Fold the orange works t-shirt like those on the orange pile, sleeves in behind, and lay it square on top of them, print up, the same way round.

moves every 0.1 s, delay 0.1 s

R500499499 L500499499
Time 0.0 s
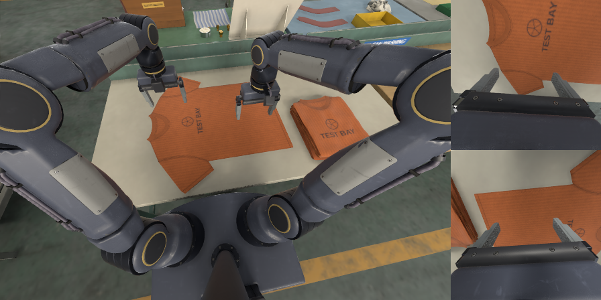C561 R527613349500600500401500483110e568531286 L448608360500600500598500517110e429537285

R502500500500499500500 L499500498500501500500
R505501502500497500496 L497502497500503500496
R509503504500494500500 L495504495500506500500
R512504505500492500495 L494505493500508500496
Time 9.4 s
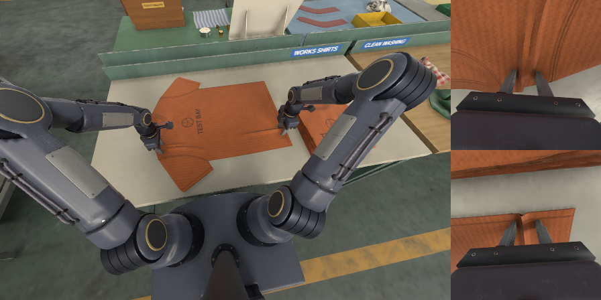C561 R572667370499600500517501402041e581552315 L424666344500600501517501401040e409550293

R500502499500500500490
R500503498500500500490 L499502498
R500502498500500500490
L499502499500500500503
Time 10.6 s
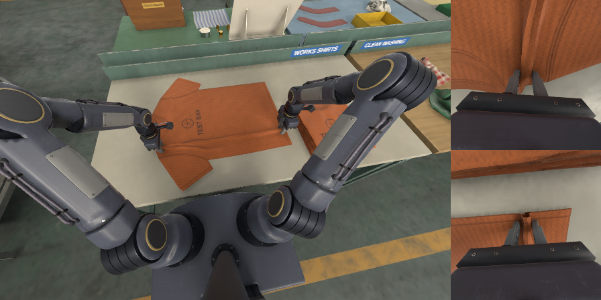C561 R572667370500600500517501402025e581552315 L424666344500600500517500401026e409550293

hold
R500502499
R500502499500500500504
hold
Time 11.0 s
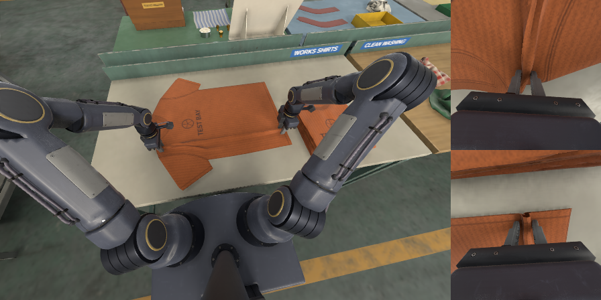C561 R572667370500600500517501402020e581552315 L424666344500600501517501401019e409550293

L499503498
R500502498500500500492 L499502498500500500492
R500502498500500500490
R500502498500500500490
hold
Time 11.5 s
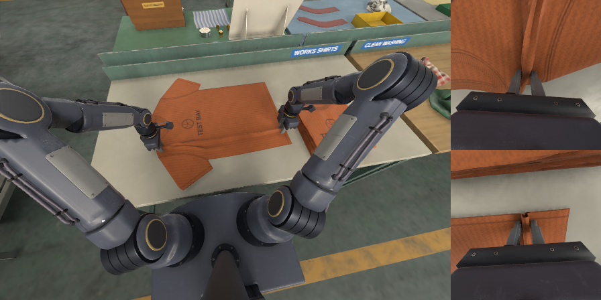C561 R572667370500600501517501402020e581552315 L424666344500600501517501401012e409550293

hold
R500503499499500500503
R500503499499500500497 L499503499500500500496
R500502499500500500500
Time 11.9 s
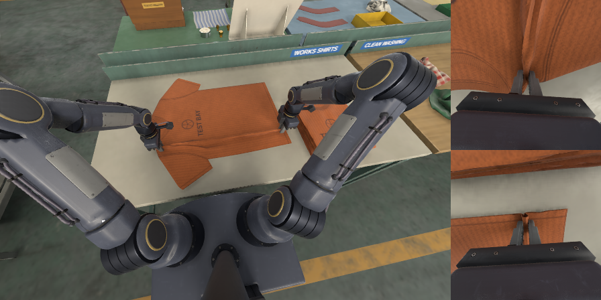C561 R572667370499600500517500402010e581552315 L424666344500600501517501401007e409550293

L500502498
hold
hold
hold
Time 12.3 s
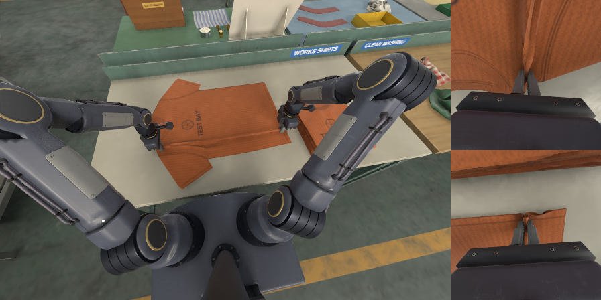C561 R572667370499600501517501402006e581552315 L424666344500600501517501401007e409550293

R500503498
hold
R500502498
hold
hold
R500503498
hold
hold
R500502498
hold
hold
R500503498
hold
hold
R500502498
L499503499
R500503498
hold
L500502498
hold
R500502498
hold
hold
R500503498
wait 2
R500502498
hold
R500503498
hold
L499503499
hold
R500502498
L499502499
R500503498
hold
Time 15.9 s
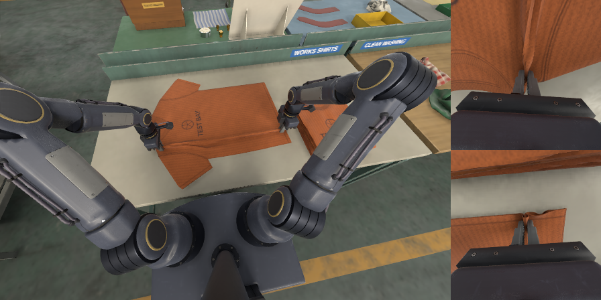C561 R572667370499600501517501402006e581552315 L424666344500600501517501401006e409550293

hold
R500502498
hold
R500503498
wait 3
R500502498
hold
hold
R500503498
hold
hold
R500502498
hold
R500503498
hold
hold
R500500498 L499500498
R500497498 L499497498
R500493499 L499493499499499501500
R501489499500500500495 L499489499499499501495
R501485500 L499486500500500500500
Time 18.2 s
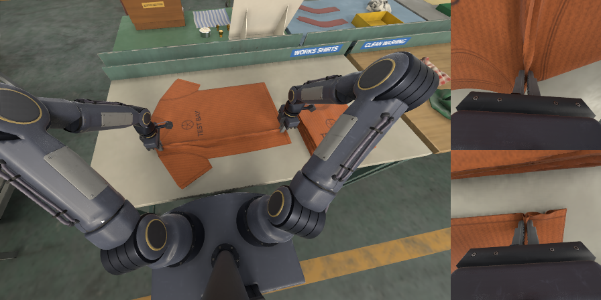C561 R572665369499600500517500402005e581551313 L423664344500600500517500402006e409548291

R501483501 L498484500
R500482501500500499500 L498482501
R500479502 L498479501
R500478502 L499478502
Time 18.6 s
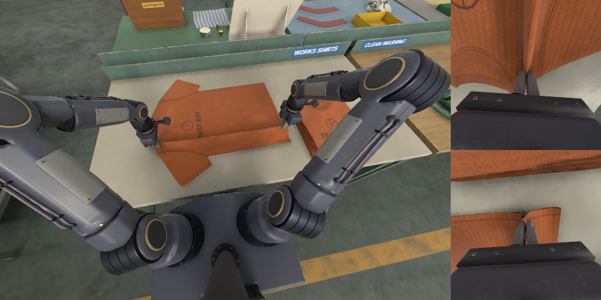C561 R572657370500600500517500402003e580548310 L423657344500600500517500401004e409545287

R500477502 L499477503
R499477504 L499477504
R499477505 L498477505
R499477506 L498477506
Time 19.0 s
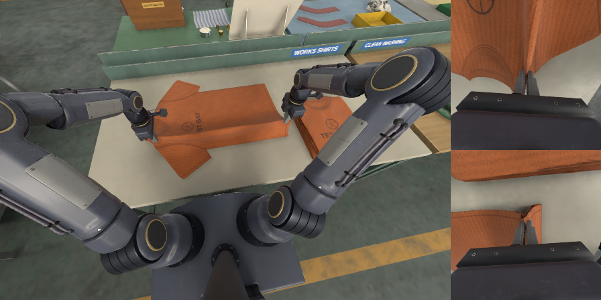C561 R572648372500600500517500401003e579545306 L422647346500600500517500401004e410543283

R499477507 L499477507
R498477508 L498478508
R498477508 L498478509
R498477509 L498478509
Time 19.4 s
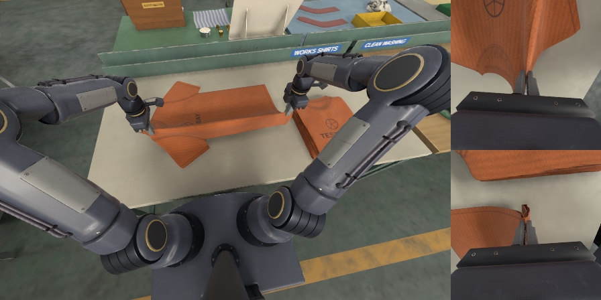C561 R571638375500600500517500402003e578544305 L422637350500600500517500401004e411542281

R499478509 L498478509
R498479509 L498479509
R498479509 L498479509
R498479510 L498479510
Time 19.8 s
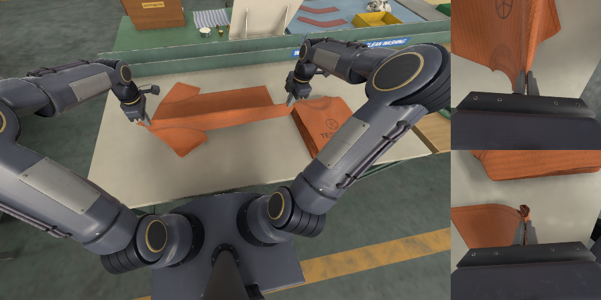C561 R571628380500600500517500402003e577544306 L421628354500600500517500402004e412541281

R498479511 L498479511
R498480511 L497480511
R498480511 L497480511
R498480511 L497481512
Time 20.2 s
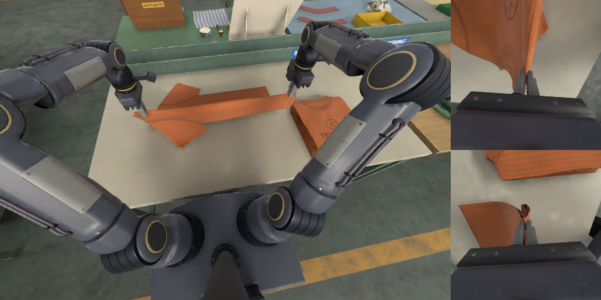C561 R570619385500600500517500401003e576545309 L420619359500600500517500401004e413542283

R498482511 L497483512
R498484511500501500500 L498484511500500501500
R498486509 L498486509
R499488507 L498489507
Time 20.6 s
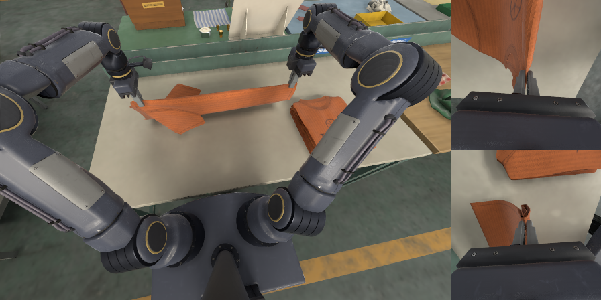C561 R569612390500600500517500401003e574547312 L419612364500600500517500401004e414543287

R499490506 L498491506
R499492505 L499492504
R499494503 L499494503
hold
